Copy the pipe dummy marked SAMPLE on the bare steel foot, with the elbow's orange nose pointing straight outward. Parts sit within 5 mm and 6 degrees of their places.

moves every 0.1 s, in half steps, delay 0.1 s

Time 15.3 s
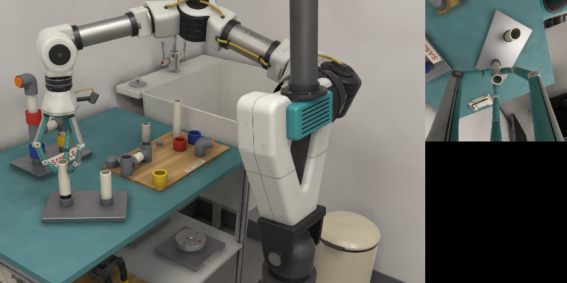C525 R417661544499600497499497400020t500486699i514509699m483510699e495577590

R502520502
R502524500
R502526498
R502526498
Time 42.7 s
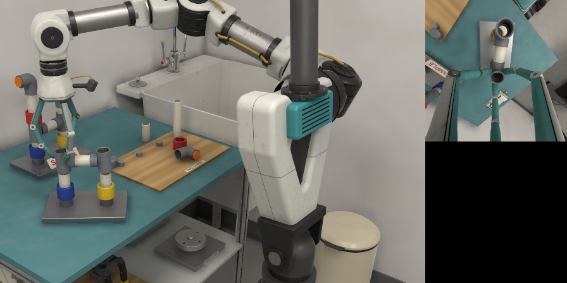C525 R417652544502600497465498406027t500483697i516513698m479509699e496571588

hold
R502498498498494502500
Ri471481487m531485487
hold
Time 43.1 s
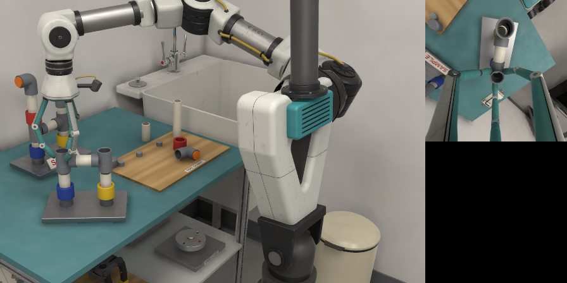C525 R417652544499600495472495404027t500483697i516513698m479509699e497572590

hold
R500502498
R502506498
R502512498
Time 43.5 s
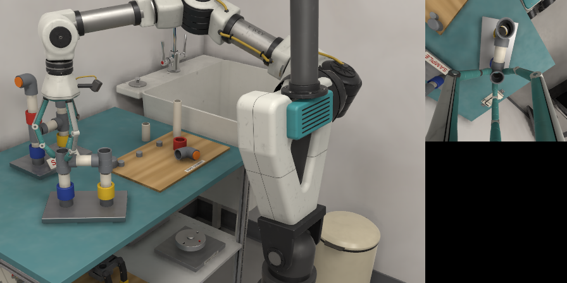C525 R417652544498600495472495404028t500483697i516514698m479509699e497572590

R502518498
R500522498
R500524498
R499522496
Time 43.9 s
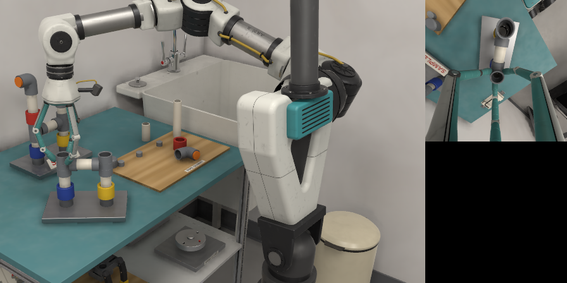C525 R417656544499600495472495404028t500483697i516514698m479509699e496574590

R501518496
hold
hold
R502502498500500500500t500515495i478485491m524489492
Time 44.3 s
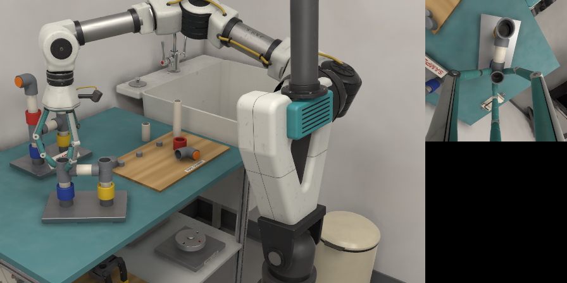C525 R417658544498600495472495404027t500483697i516514698m479509699e496575590

R502498498t500505499i492495498m508496498
R502496498t500499500i501500500m499500500
R502488498t500499500i501501500m499500500
R503472504t500499500i502501500m499501500
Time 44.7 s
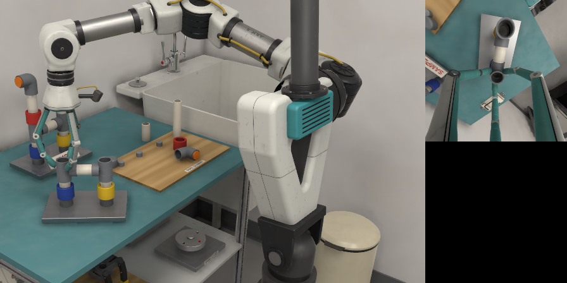C525 R417658544498600495472495404031t500481698i517515699m477509699e496574591

R507456517t500498500m499501500
R520462552t500494500i505502500m496503500
R532480588502500500500t500491501i507501500m495505500
R541500613t500492501i507501500m497504500
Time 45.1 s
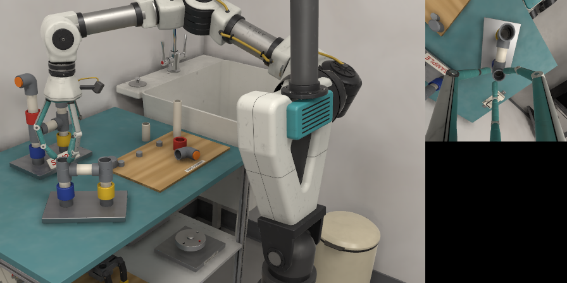C525 R419653549498600495472495404040t500476698i521516699m474512699e501572596

R545510621t500495501i504500500m500503500e559500572
R545516621502500500500
R543518621
R542518619502500498500
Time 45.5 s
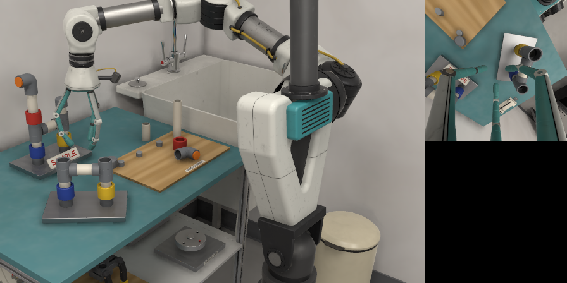C525 R427655571498600496472496404049t500469699i526516699m473516699e512572608

R542520619502500498500
R542520619504500497500i501499500
R542520619
R545518621
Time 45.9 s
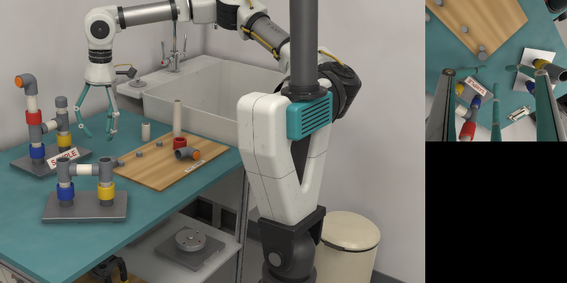C525 R434658589499600497472497404049t500469699i527516699m473516699e520574616

R545518621
R545518621502500500500
R542520619
R542518619504500499500
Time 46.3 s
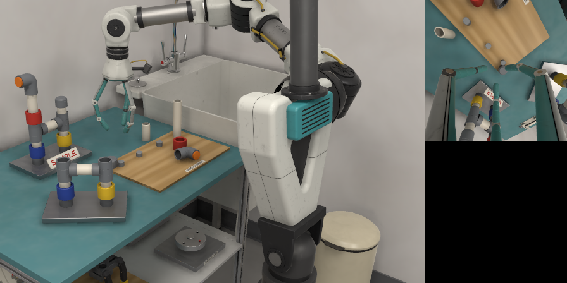C525 R443662614499600498472497404049t500469699i527515699m473516699e533579625

R542518619e540516522
R543518621e533516519
R542520617504500499500e529522518
R538524602
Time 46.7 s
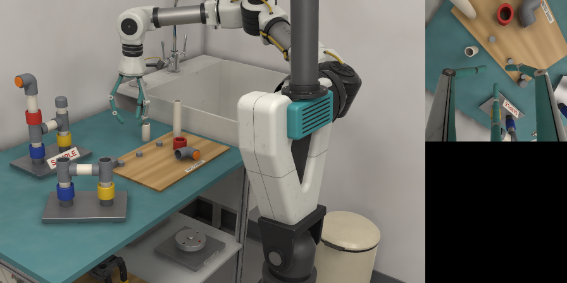C525 R450665635499600499472498404049t500469699i527515699m473516699e540581628

R531524582
R520520554
R513516530
R506510513
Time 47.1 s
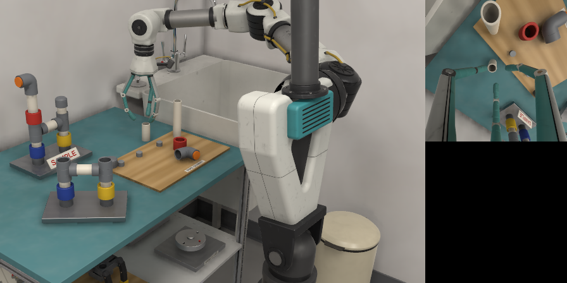C525 R455670650500600499472499404049t500469699i527515699m473516699e543585630

hold
hold
hold
hold
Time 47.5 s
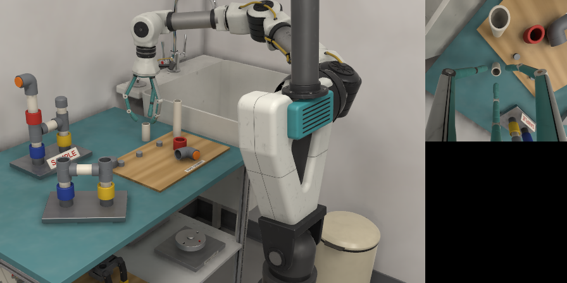C525 R456671651500600500472500404049t500469699i527515699m473516699e543585630

hold
R499496496
hold
R499496496
R499496496
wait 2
R500524498t500504500i496498500m505497500
R500548498500500498500t500510500i491495500m510495500
R500556498t500511500i490495500m510494500
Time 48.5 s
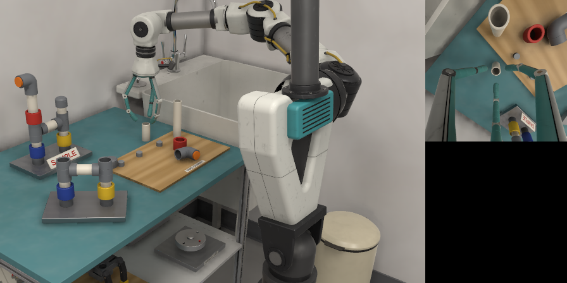C525 R456672651499600500472500404047t500470699i526515699m474515699e543586630

R500540498t500510500i490495500m509495500
R502518498t500502500i497498500m504497499
Rt500508498i489493497m512493496
Rt500515494i481489492m520489491
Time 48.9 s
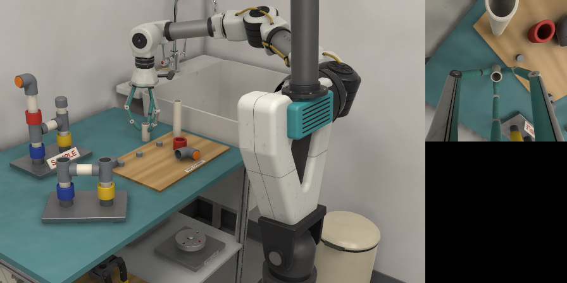C525 R455680651500600500472500404024t500482699i516509699m485509699e541590631

Rt500518493i478487490m523487490
Rt500517494m522487491
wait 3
R502500498
hold
hold
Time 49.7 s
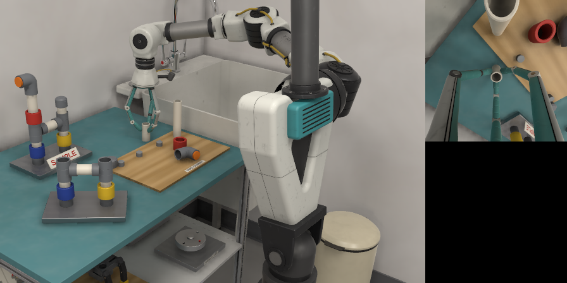C525 R456680651500600500472500404020t500484698i514509698m486508698e541590631

R500482486
R497464470
R493446438
R490440408
R487442387
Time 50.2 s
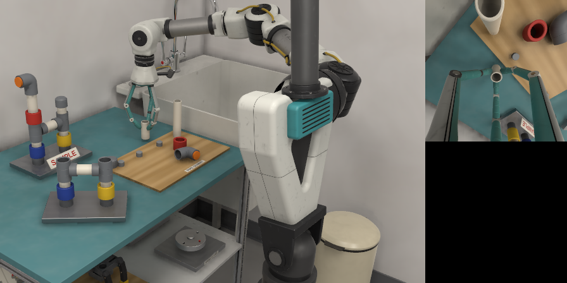C525 R455676647500600500472500404020t500484698i514509698m486508698e542587630

R486448379e490458485
R485452377e483464484
R486452379e477464481
R485452377
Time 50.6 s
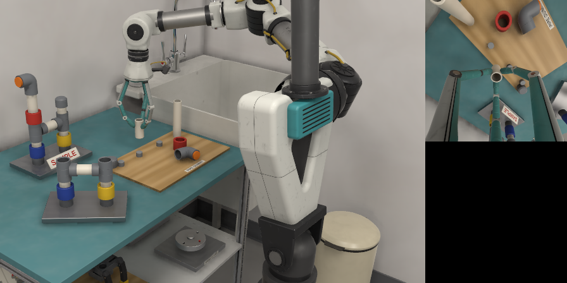C525 R452666624500600500472500404020t500484698i514509698m486508698e540578627

R486452379
R485452377
R487454377
R485452377
